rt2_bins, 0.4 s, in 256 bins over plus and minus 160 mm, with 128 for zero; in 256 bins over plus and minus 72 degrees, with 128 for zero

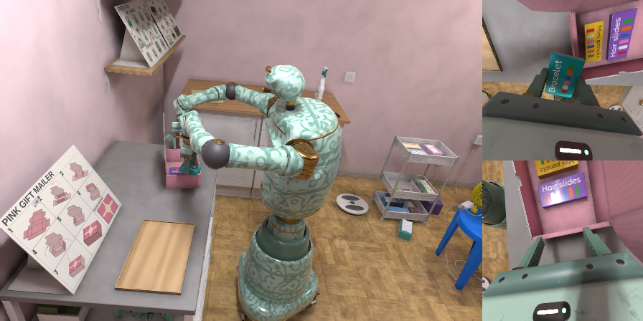R 526 -233 83, -6 43 -90, 99 14 0, 76. L 479 36 134, 0 0 -100, -28 -96 0, 54. Base. Camera 420 1192 877, -11 -85 -51, -99 7 10

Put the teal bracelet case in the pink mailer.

0 128 128 128 128 128 128 78 139 79 123 128 128 155 142 128 128 128
